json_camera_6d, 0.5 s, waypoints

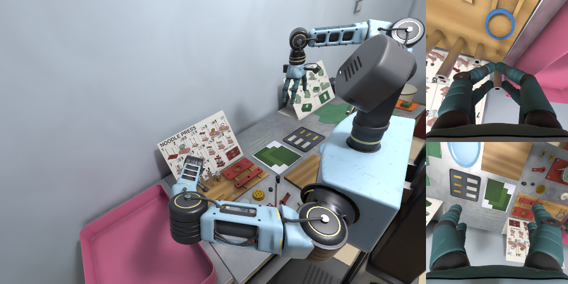R 355 -210 874, 18 78 60, -63 56 -54, 112, tips 19 -66 131, 19 66 131, -19 66 131, -19 -66 131. L -114 221 934, -18 60 78, -58 58 -58, 0, tips 19 5 130, 19 -8 130, -19 -14 131, -19 16 131. Base. Camera 832, -17 -78 -61
{"right": {"position": [0.355, -0.210, 0.874], "rotation": [0.755, 0.287, -0.589, -0.632, 0.559, -0.538], "gripper": 0.112, "thumb": [0.019, -0.066, 0.131], "index": [0.019, 0.066, 0.131], "middle": [-0.019, 0.066, 0.131], "ring": [-0.019, -0.066, 0.131]}, "left": {"position": [-0.114, 0.221, 0.934], "rotation": [0.797, 0.553, -0.242, -0.576, 0.578, -0.578], "gripper": 0.000, "thumb": [0.019, 0.005, 0.130], "index": [0.019, -0.008, 0.130], "middle": [-0.019, -0.014, 0.131], "ring": [-0.019, 0.016, 0.131]}, "base": [0.000, 0.000, 0.000]}

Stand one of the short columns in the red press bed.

{"right": {"position": [0.356, -0.210, 0.873], "rotation": [0.755, 0.287, -0.589, -0.631, 0.559, -0.537], "gripper": 0.112, "thumb": [0.019, -0.066, 0.131], "index": [0.019, 0.066, 0.131], "middle": [-0.019, 0.066, 0.131], "ring": [-0.019, -0.066, 0.131]}, "left": {"position": [-0.048, 0.192, 0.833], "rotation": [0.145, 0.873, -0.465, -0.982, 0.184, 0.039], "gripper": 0.000, "thumb": [0.019, 0.002, 0.129], "index": [0.019, -0.004, 0.129], "middle": [-0.019, -0.008, 0.129], "ring": [-0.019, 0.010, 0.129]}, "base": [0.000, 0.000, 0.000]}
